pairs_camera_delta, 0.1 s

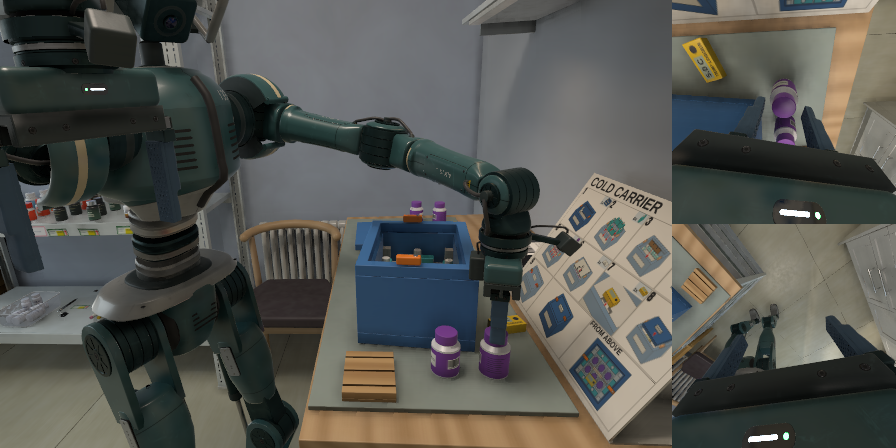R -186 3 333, 5 95 31, -49 29 -82, 110. L 247 154 623, 5 95 31, -36 31 -88, 52. Base. Camera 445, -5 -95 -31

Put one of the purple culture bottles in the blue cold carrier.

R: position x=+0 y=+0 z=+0 | L: position x=+1 y=+13 z=+4 rotation rx=+0.0 ry=+0.0 rz=-0.1 grip=-40 | base forward=+0 left=+0 turn_left=+0.0
